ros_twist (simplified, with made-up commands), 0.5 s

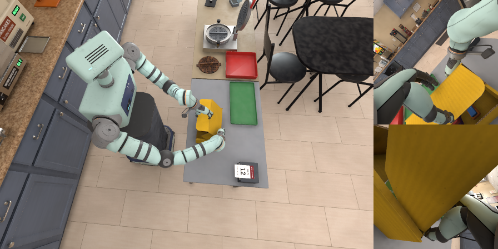R 637 -79 83, 34 0 -94, 9 100 4, 27, tips 12 20 105, 18 60 106, 4 58 105. L 499 -18 236, 3 0 -100, -100 3 -3, 59, tips 13 -4 105, 18 -75 105, 4 -74 105. Base. Camera 469 -450 1171, -6 37 -93, 100 9 -3

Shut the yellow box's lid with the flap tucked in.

right_twist: {linear: {x: 0.001, y: 0.000, z: -0.001}, angular: {x: 0.00, y: 0.00, z: 0.00}}
right_gripper: {position: 0.026}
right_thumb: {thumb_x: 0.000, thumb_y: 0.000, thumb_z: 0.000}
right_index: {index_x: 0.000, index_y: -0.003, index_z: -0.001}
right_middle: {middle_x: 0.000, middle_y: 0.000, middle_z: 0.000}
left_twist: {linear: {x: 0.054, y: 0.006, z: -0.041}, angular: {x: 0.03, y: 0.42, z: -0.02}}
left_gripper: {position: 0.061}
left_thumb: {thumb_x: 0.000, thumb_y: 0.000, thumb_z: 0.000}
left_index: {index_x: 0.000, index_y: -0.002, index_z: 0.000}
left_middle: {middle_x: 0.000, middle_y: -0.002, middle_z: 0.000}
cmd_vel: {linear: {x: 0.000, y: 0.000}, angular: {z: 0.000}}
